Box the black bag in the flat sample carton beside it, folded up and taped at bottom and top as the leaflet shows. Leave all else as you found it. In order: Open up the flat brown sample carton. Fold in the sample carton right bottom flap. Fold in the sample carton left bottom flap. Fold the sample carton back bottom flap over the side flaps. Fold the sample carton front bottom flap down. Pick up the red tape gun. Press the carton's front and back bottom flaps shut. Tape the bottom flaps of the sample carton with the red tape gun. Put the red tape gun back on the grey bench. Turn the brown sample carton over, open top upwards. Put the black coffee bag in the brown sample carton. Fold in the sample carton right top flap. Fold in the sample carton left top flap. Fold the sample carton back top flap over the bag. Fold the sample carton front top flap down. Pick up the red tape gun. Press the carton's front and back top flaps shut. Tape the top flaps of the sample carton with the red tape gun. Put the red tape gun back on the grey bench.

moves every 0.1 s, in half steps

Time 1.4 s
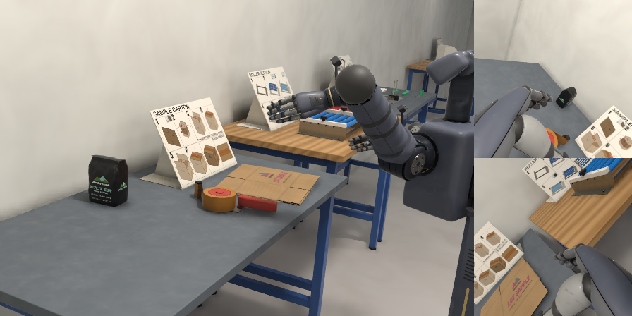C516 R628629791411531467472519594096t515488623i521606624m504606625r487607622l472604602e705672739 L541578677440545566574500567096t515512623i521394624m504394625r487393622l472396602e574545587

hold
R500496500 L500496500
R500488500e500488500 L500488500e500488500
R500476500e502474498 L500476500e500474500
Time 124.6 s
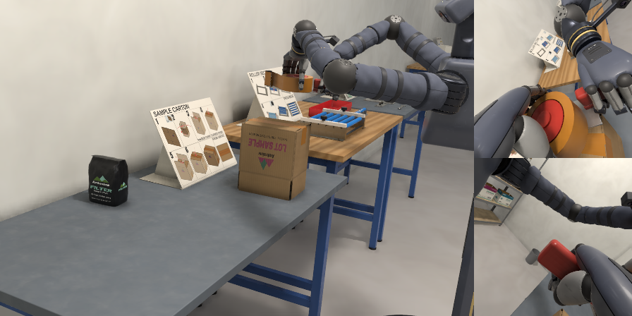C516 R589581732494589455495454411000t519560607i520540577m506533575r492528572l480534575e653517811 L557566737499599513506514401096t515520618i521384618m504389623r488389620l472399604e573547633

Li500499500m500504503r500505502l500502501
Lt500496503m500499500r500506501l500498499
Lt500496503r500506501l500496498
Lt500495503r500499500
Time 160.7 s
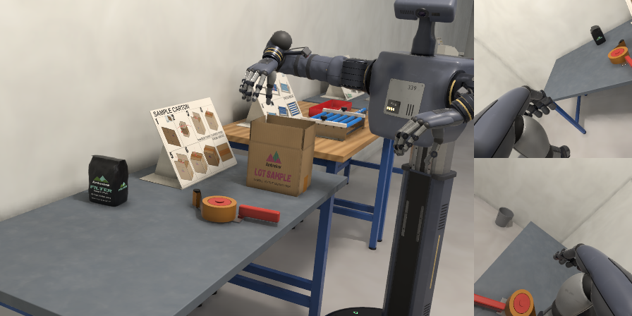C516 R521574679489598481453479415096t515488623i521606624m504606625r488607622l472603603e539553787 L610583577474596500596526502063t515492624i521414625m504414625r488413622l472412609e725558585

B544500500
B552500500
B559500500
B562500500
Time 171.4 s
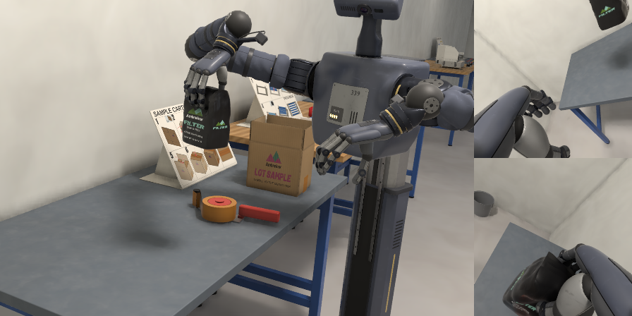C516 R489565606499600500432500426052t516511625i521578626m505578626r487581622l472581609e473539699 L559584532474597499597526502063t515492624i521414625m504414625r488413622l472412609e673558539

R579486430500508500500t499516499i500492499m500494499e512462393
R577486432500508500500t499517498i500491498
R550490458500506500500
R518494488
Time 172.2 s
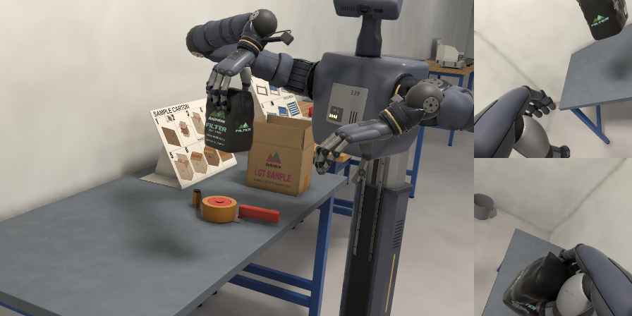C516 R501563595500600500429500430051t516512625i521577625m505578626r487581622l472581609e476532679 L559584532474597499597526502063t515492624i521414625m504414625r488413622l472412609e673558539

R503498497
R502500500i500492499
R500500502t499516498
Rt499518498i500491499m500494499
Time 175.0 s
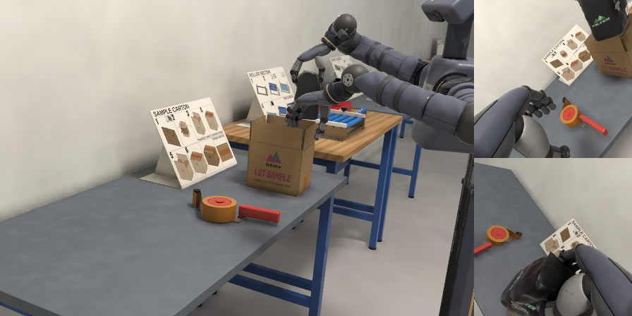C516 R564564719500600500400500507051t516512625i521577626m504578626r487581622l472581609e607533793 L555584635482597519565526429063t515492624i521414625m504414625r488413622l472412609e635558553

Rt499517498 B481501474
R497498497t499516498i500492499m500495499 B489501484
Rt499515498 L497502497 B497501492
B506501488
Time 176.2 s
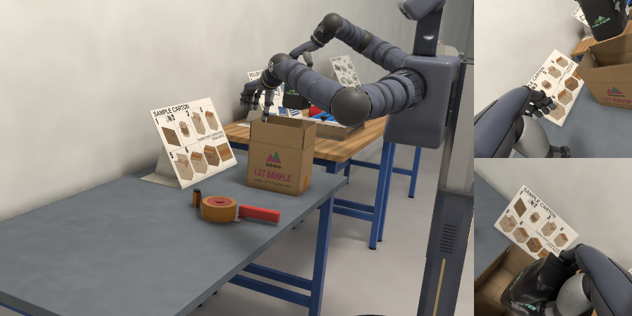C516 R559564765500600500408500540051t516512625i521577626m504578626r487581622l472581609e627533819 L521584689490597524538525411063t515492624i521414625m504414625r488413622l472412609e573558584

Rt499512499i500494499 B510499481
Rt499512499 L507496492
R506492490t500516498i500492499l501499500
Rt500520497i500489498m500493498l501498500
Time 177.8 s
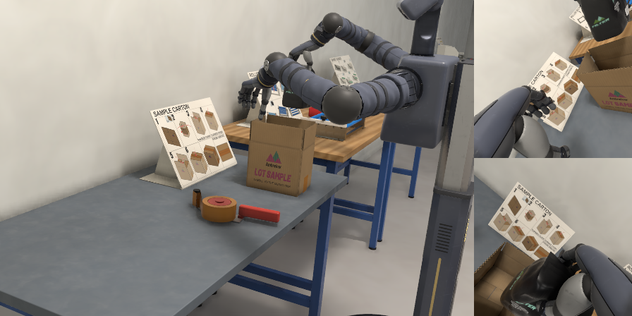C516 R559564767500600500409500542049t517513625i521577626m504577626r487580622l472579609e629533821 L521584691490597524536526410063t515492624i521414625m504414625r488413622l472412609e568558587

Rt499516498i500491499m500495499
R490502490t499512498i500494499
R467514468t499511499m500496499
R448524450t499510499i500495499r500499500
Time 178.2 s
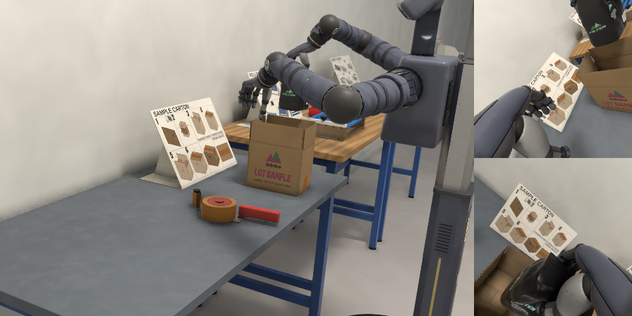C516 R555567763500600500409500542052t517511625i521578626m504577626r487580622l472579609e625533818 L521584691490597524536526410063t515492624i521414625m504414625r488413622l472412609e567558587

R441526443500502500500t499514499i500493499
R451536455t499519498i500491499m501495499r501498500
R479556478t500524497i500488499m501493499l501498500
R500570498i500488498e495532507
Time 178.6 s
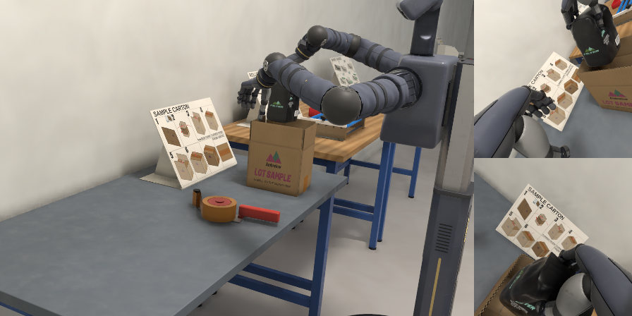C516 R546578755500600500410500543050t517512625i521577626m504577626r488579622l472579609e614537811 L520584691490597524536526410063t515492624i521414625m504414625r488413622l472412609e568558587

R505576505t499522497e497534507
R503576503t499517498i500491499m500495499e497538507
R502576498t499514498i500493499m500496499e497540507
R502576498t498512498i500494499e497542505
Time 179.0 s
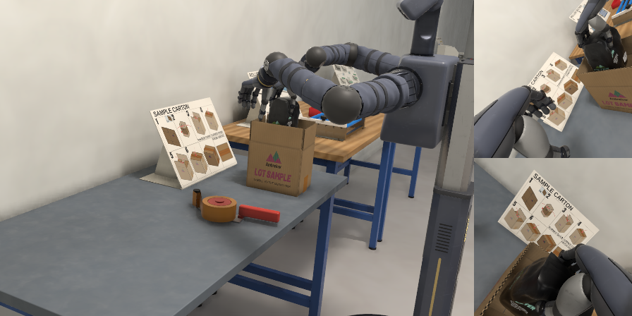C516 R546595755500600500410500543051t517511625i521577626m504577626r488579622l473579609e614546813 L520584691490597524536526410063t515492624i521414625m504414625r488413622l472412609e567558587

R502576500t498511499i500494499m500497499e497542503
R502576502t499514499m500496499e496538499
R502576500t499518498i499491499m500495499e496540499
R500576500t499523497i499489499m500494499r500498499e498540498
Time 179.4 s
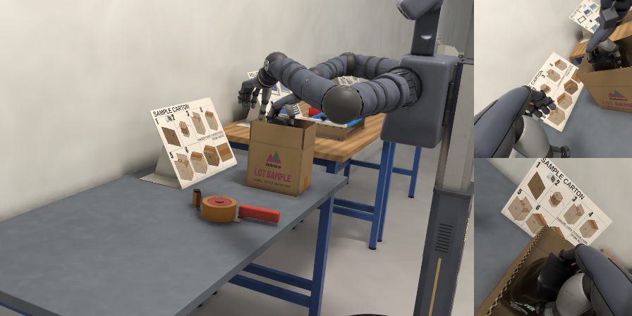C516 R546613755500600500410500543052t517511625i521577626m504577626r488579622l473579609e613555813 L521584691490597524536526410063t515492624i521414625m504414625r488413622l472412609e568558587

R500576500t499524497m500493499e497540497
R502576500t499522497e496544493
R502574500t499517498i500491499m500495499e499542494
R502564500t499514498i500493499m500496499r500499500e498538492
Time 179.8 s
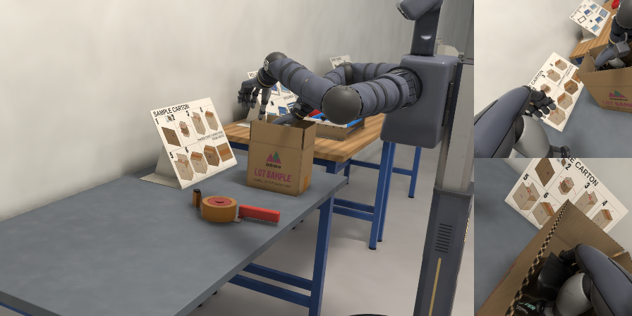C516 R546631755500600500410500543050t517512625i521577626m504577626r488579621l473579609e612565812 L521584691490597524536526410063t515492624i521414625m504414625r488413622l472412609e567558587

R502542500t498512499i500494499e499524494
R502522498t498511499m500497499e499512496
R502516500i500494499e500508498
R502512500t499515499i500493499m500496499r500499500
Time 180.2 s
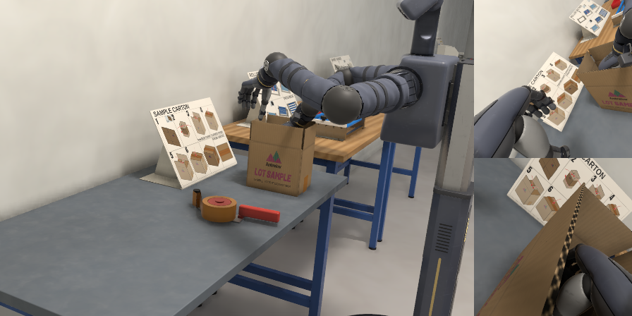C516 R546637755500600500410500543052t517510625i521578626m504577625r487579622l472579609e612569811 L521584691490597524536526410063t515492624i521414625m504414625r488413622l472412609e568558587

Rt499519498i500490499m500494499
Rt499524497i499488498m501493499r500498500
R500500502
Rt499521497i499490498m500494499
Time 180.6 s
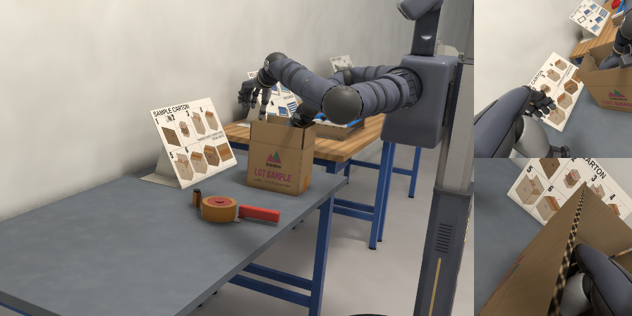C516 R546637755500600500410500543049t517513625i521577626m504576625r487579622l473579609e612569811 L521584691490597524536526410063t515492624i521414625m504414625r488413622l472412609e568558587

Rt499516498i500492499m500496499
R502502502t499514498i500493499r500499500
Rt498507500i500500501m500503501r500505501l500504500
Rt498493501i500513501m500515501r500515501l500513499
Rt498484500i500519500m500522500r500520500l500517497
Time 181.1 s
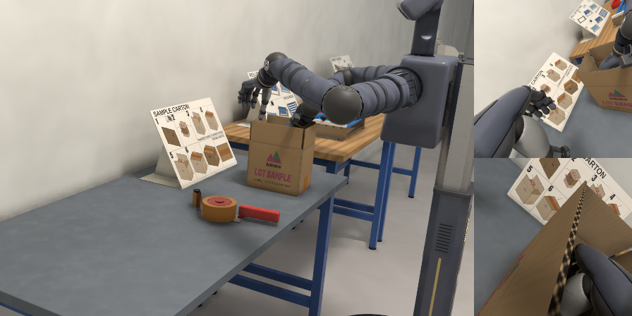C516 R546637755500600500410500543058t516509625i521582627m504582626r487584623l472584609e612570811 L521584691490597524536526410063t515492624i521414625m504414625r488413622l472412609e568558587

Rt498483499i500520499m500520499r501518499l500517496
Rt499485498m500512499r500510499
Rt499491498i500505499m500504499r500503499
Rl500501500
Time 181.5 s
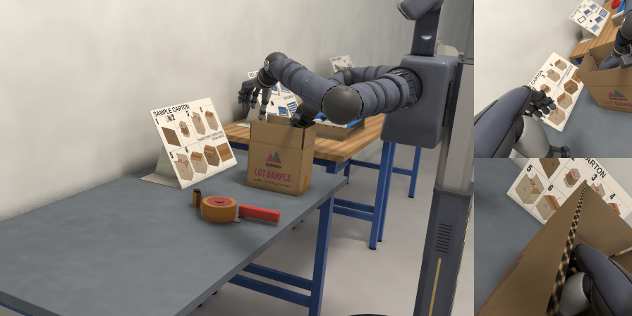C516 R547638755500600500410500543096t515490624i521602626m504601625r487601622l472600605e612570811 L521584691490597524536526410063t515492624i521414625m504414625r488413622l472412609e567558587

Rt500499500i500499500
Rt500503501
R500500500t500504501
hold
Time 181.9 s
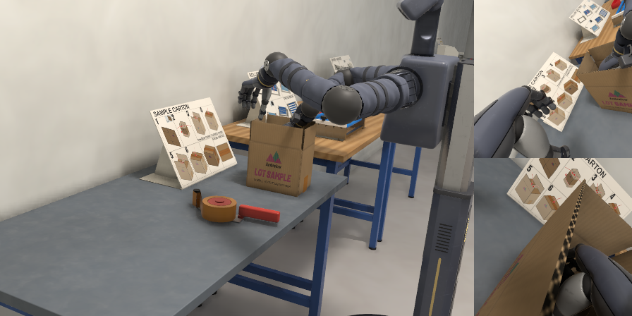C516 R547638755500600500410500543095t515491624i521601626m504601625r487601621l472600605e612570811 L521584691490597524536526410063t515492624i521414625m504414625r488413622l472412609e567558587

Rt500503500
Rt500501500
hold
hold
R500500502
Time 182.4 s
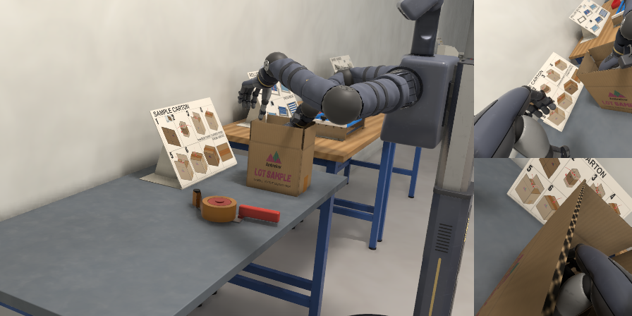C516 R547638756500600500410500543093t515493624i521601626m504601625r487601621l472600605e612570811 L521584691490597524536526410063t515492624i521414625m504414625r488413622l472412609e567558587

hold
hold
hold
R500476500t500495499i500505499m500506501r500506500l500505497 L498502517498506500500
R500452500 L495506534498512500500
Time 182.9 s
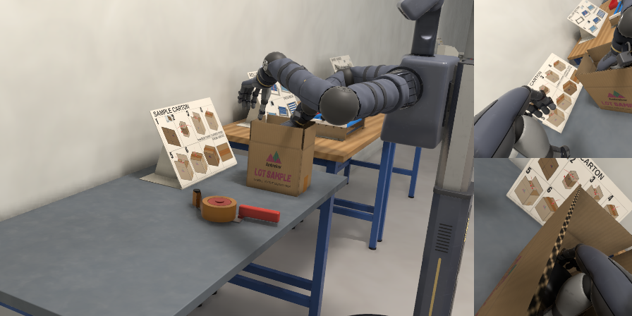C516 R547634756500600500410500543096t515491624i522603625m504604626r487604621l472602604e613569811 L520584693491597524533525409063t515492624i521414625m504414625r488413622l472412609e566559589

R500442500m500504500 L494508540496514499500
R502440502e502460508 L494508540496512499500
R505434503500498500500 L494506540498512500500
R508432507 L494506538498514500500
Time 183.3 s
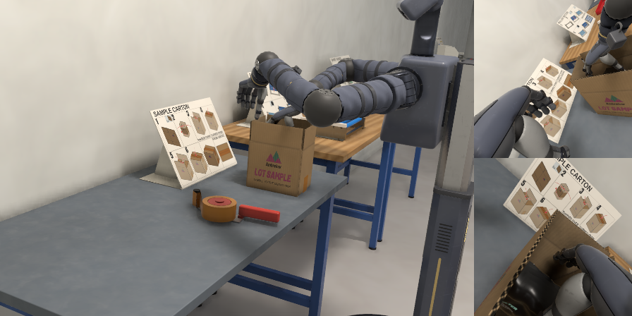C516 R547620756500600500409500542096t515488623i522605624m504606625r487607621l472605602e613561813 L519586702494597522524523406063t515492624i521414625m504414625r488413622l472412609e558562597

R512452518 L494508538496514501500
R519478529 L494508540496512501500
R522490534 L494508540496512501500
R521490530 L494506540498512500500
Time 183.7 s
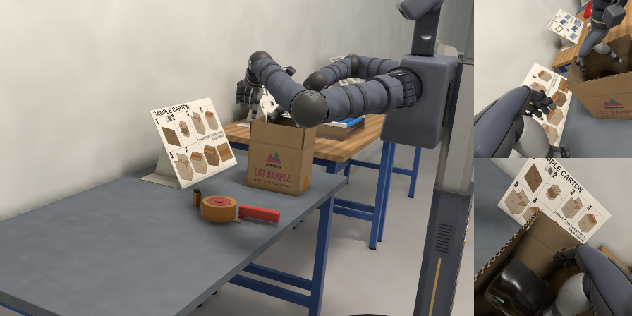C516 R551615762500600500409500542096t515488623i522605624m504606625r487607621l472605602e619557818 L518588711496598520514520403063t515492624i521414625m504414625r488413622l472412609e550565605

R518490525 L494506538498514500500
R514492519l500498501e520490516 L494506538496514501500
R514494519l499498502e519490514 L494508538496512499500
R514496517l499497502 L494508540498512498500
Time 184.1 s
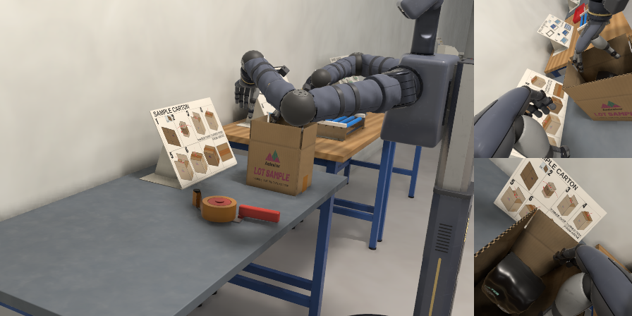C516 R555613767500600500409500542096t515488623i522605624m504606625r487607621l473604603e624556822 L516590719498598517504518402063t515492624i521414625m504414625r488413622l472412609e545566615

R509496512l499499501 L496508540498512500500
R502488502l498501500 L494506538496512501500
R494460483 L494506538496514501500
R487432466l498503499 L494508538498514500500
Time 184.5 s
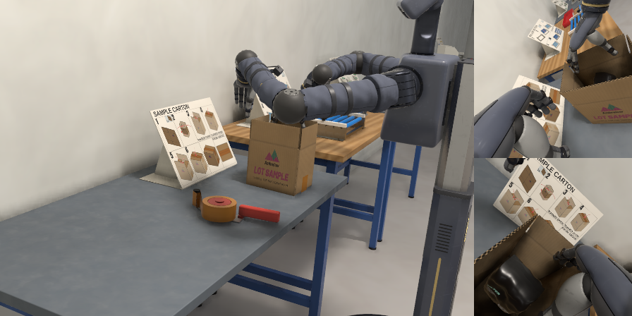C516 R554607765500600500409500542096t515488623i522606624m504606625r487607621l471603603e624554822 L515591728500599515494515401063t515492624i521414625m504414625r488413622l472412609e540568625

R491420459l500502499e473452477 L494508538498512500500
R503422458500500502500 L494506536496512501500
R519446467504498511500 L494506538496512501500
R534476476509496521500 L494506540498514500500e489492545
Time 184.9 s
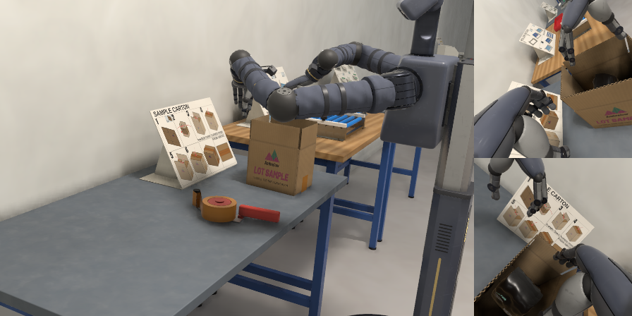C516 R556593757494600503409493541096t515488623i522606624m504606625r487607621l472605602e620545818 L514593736501599513484513402063t515492624i521414625m504414625r488413622l472412609e537569636

R537490484509494525500 L497506542498514500500e490494549
R537492484510494527500 L496506540496512501500e493500551
R537492482512494526500 L494508538496512501500e493496553
R536490478511494524500 L492508539498512500500
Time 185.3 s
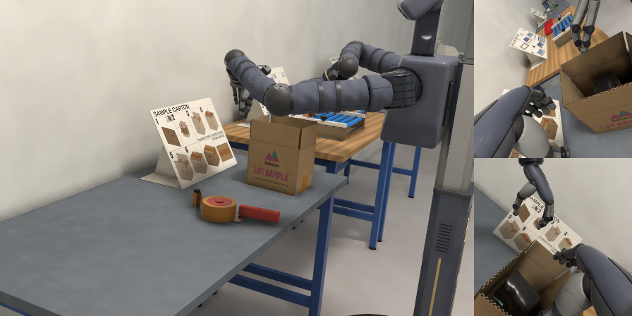C516 R564591753473596510411472535096t515488623i522606624m504606625r487607621l472605602e620544818 L513595745502599510474510404063t515492624i521414625m504414625r488413622l472412609e536568648

R537490480511496524500 L494506538498512500500
R533492483509496525500 L495508536496512501500
R520496489505496515500 L497504523498508500500
hold
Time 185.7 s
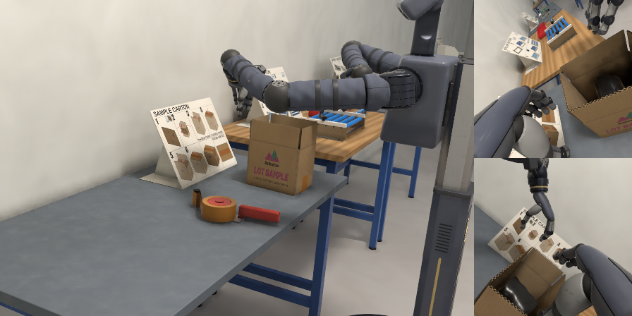C516 R569589751460590514415457531096t515488623i522606624m504606625r487607621l472605602e617544815 L512596752503600508467508406063t515492624i521414625m504414625r488413622l472412609e535567658

R500500498
hold
hold
hold
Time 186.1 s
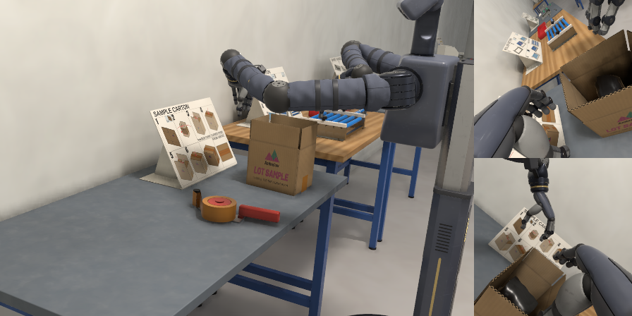C516 R569589750460591514415457531096t515488623i522606624m504606625r487607621l472605602e617544815 L512596751503600508467509406063t515492624i521414625m504414625r488413622l472412609e535567658

R495528507500514500500e480510484 L504528530500514500500
R488556511500524500500 L509556551500524500500
R483560514500518500500 L512560536500518500500
R481548514 L515548505500506500500
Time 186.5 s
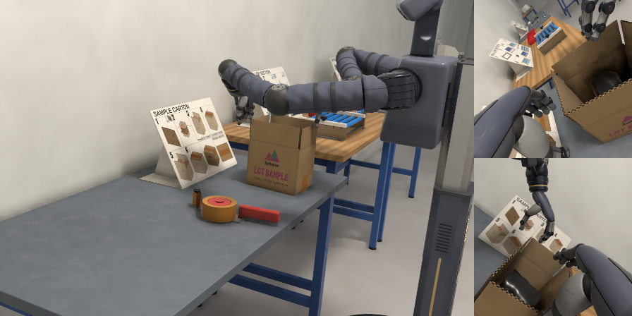C516 R566600753462591519419458541096t515488623i521606624m504606625r487607621l472605602e612550812 L514606759504600508456509410063t515492624i521414625m504414625r488413622l472412609e537571667

R471526517499502496500 L529524481
R462508523496500493500e523494522 L539506473
R462506523496500491500e523490520 L536504476e499506459
R466514522494500489500t501503501e515498513 L531510481i500501500e499504467
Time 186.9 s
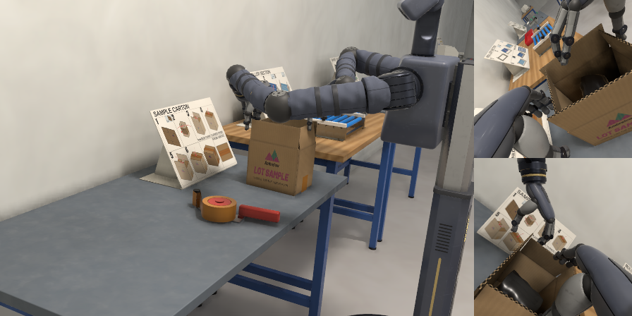C516 R558603757468593517417464542096t515483621i521606624m504606625r487607621l472605602e615550815 L521609753503600508457509410063t515492624i520413625m504414625r488413622l472412609e537574659

R471520519494500489500 L524514487i501501500
R479522515496500491500t501508503 L520518489i502502500
R488514509497500495500t500508503 L513514493
Rt500508503 L505508497i503502500
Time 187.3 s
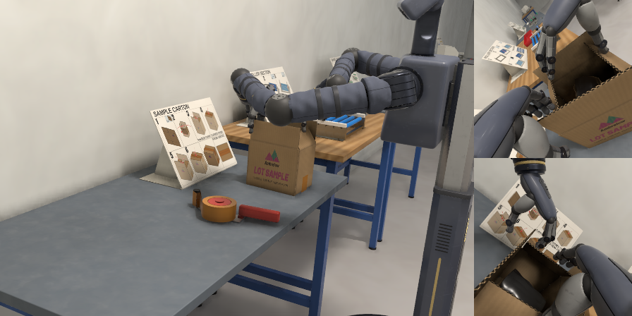C516 R555606760474596513415471544096t515485622i521606624m504606625r487607621l472605602e617551817 L524611752503600509457509410063t515492624i520414625m504414625r488413622l472412609e537576655

Rt500508503
hold
R500502500t500508503
Li502502501
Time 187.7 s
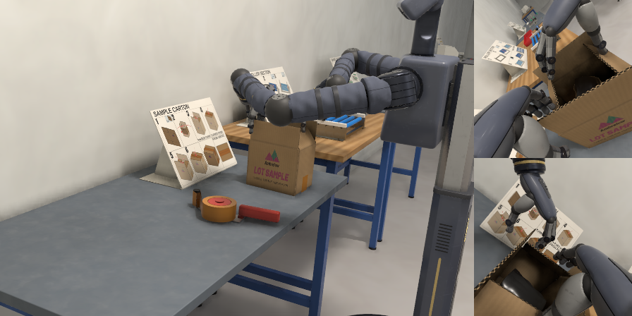C516 R555606760474596513415471544096t515487623i521606624m504606625r487607621l472605602e617551817 L524611752504600509457509410063t515492624i521414625m504414625r488413622l472412609e537576655

R498502500500500500500t500508502 L504504499t500496500i502505501m500503500r500503500l500504500
R495510505499500494500 L507510496t500488500i501513500m500512500r500511500l500512500
R490518508496500489500t500507502 L513518493i500511500r500512500
R486522511493500485500 L512522491t500496500i500511500m500505500r500506500l500504500
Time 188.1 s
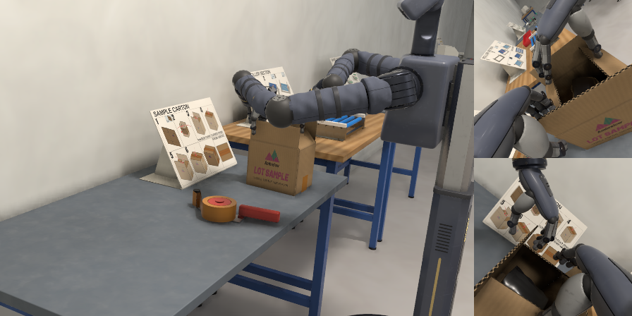C516 R554609761480598510413478544096t516489623i521606624m504606625r487607621l472605602e618552817 L526613751504600509457509410044t515482624i520420626m504425625r488424622l472423609e537577654

R488528513493502485500 L509522492t500497500i500505500m500503500r500504500l500502500
R490532512490504484500 L505516493t500498500i501505500
R492534510490504482500t498504501e500508500 L501506496i501503499
R496534509492504481500t497502500 L500478498t501485497i500511498m500505498
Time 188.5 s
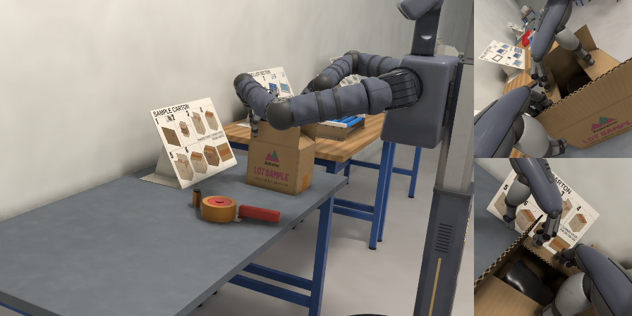C516 R552615763494600503413493548096t517493625i521606624m504606625r487607621l472605602e618554818 L527614750504600508457509410040t515480624i521423625m504426625r488426622l472424609e538578652

R499534506493504485500t497500500 L497446497t502475493i500517497m500508498
R503534503494504491500t497499499 L498428498m500507498
R505534505499504494500t497498499 L499428496t499511502i500496501m500497501
R505530503t498497499i499499500 L511454467505504497500i501490502e498484464
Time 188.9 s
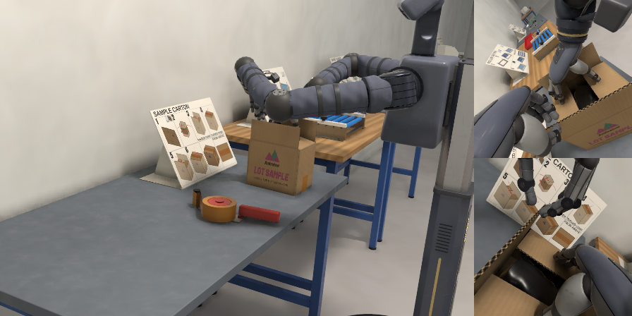C516 R552620763499600500414499551096t515492624i521606624m505607625r487607621l472605602e618556817 L527600748504600509456510411019t516466621i521433624m504431624r488426622l472424609e536573652

R502526502t498496499 L526482431511510494500e507504421
R504520499t498496499m499499501 L534496411512514491500i500497501
Rt498497498i500501500 L534502413512514491500
Rt499496498 L524530450509508494500m500499500
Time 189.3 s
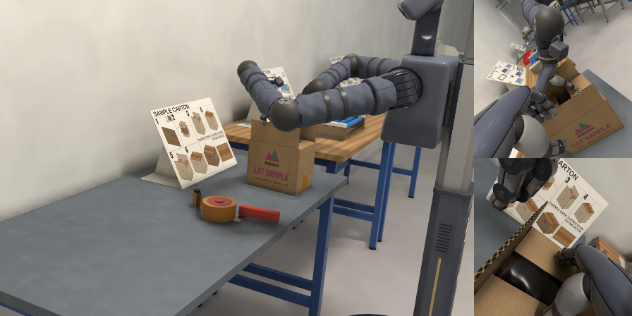C516 R552621763499600501414499551096t514490623i521606624m504607625r487607621l472605602e618557817 L534599730510598517449520416038t515480624i521427626m504427625r488426622l472424609e539575634

Rm500499501 L512558491
Rt497497498 L512548520
Rt498498499 L518518535
R504510501t499499499 L523506538503502497500
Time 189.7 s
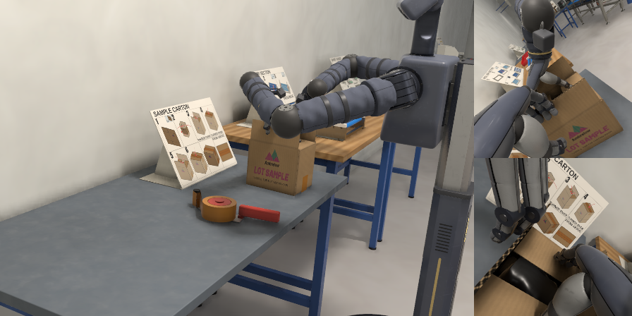C516 R552621764499600500414499551096t513487622i521606624m504606625r487607621l472605602e618557817 L538607735511598518449521417037t515480624i521427626m504428625r488426622l472424609e540580634

L523510538507500496500
Rt501500500 L520522535511500494500e503518512
Rt502501500 L519534531512500491500m500496501
Rt499501500 L513542522512500491500m500495502
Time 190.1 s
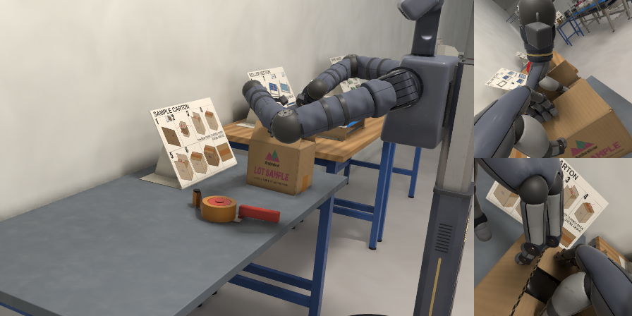C516 R552621764499600501414499551096t514488622i521606624m504606625r487607621l472605602e618557817 L542611742517595527450532419037t515480624i521427626m504428624r488426622l472424609e541584637

Rt501501500 L507546515513500493500
Rt499502500 L504544507513500493500i500498500
Rt501502501m499499501 L503544505510500492500m499498501
Rt498502501 L503540505509500494500
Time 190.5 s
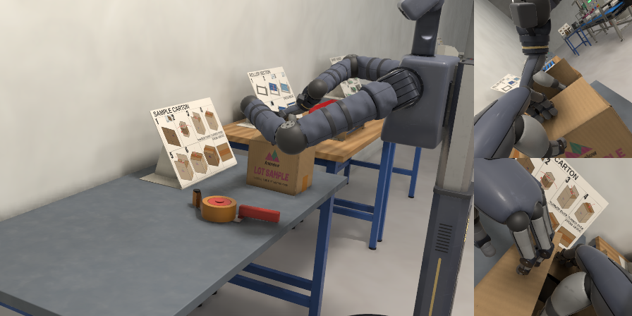C516 R552622763499600501414499551096t514489622i521606624m504607626r487607621l472605602e618558817 L543619744522590537453543423040t515480624i521426626m504424626r488426622l472424609e545592636

Rt499502501 L501536504507500494500
Rm499498500 L501532504505500495500
Rt499503500 L501528504m500502500
Rt500503500 L498520502500500500500m500503500
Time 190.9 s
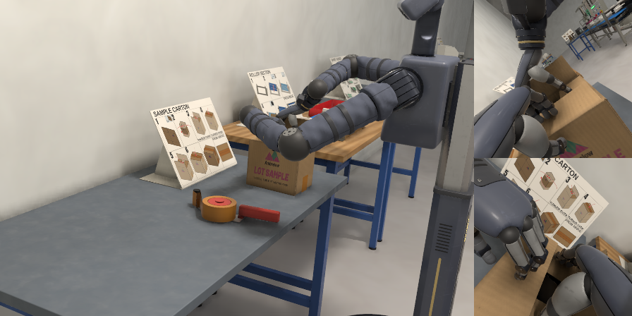C516 R552622763499600501414499551096t514490622i521606624m504607625r487607621l472605602e618558817 L544623744525588541454548425040t515480624i521426626m504423626r488426622l472424609e547596636

Rt499503500
Rt499503501 Li500501500m500504500
Rt499502501
R502504502t500502501m498497501 L498510500m500505500
R503472503t501502501
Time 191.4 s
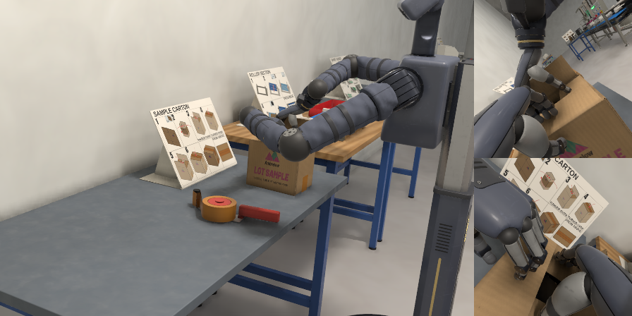C516 R552622763499600500414499551096t513491622i521606624m504607625r487607621l472605602e618558817 L544623744525588541454548425039t515480624i521427626m504424626r488426622l472424609e547597636

R506436507t499502500e510460506 Lm501506499
R506414507t500498501m500499500e514448509
R506412511t500496500m501501499e519450510
R522426534500502500500t499496500m501502499e540462524
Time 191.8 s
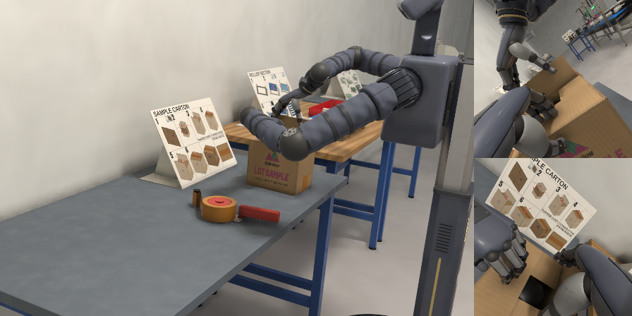C516 R553605765500600500414500551096t513490623i521606624m503605626r487607621l472605602e621548819 L544623745525588541454548425039t515480624i521427626m504425625r488426622l472424609e547597636

R540446561500504500500t502498500e568472540 Lm500505499
R550476577t502499500m501501500 Lm500506499
R550508579
R533542556 Lm500506499
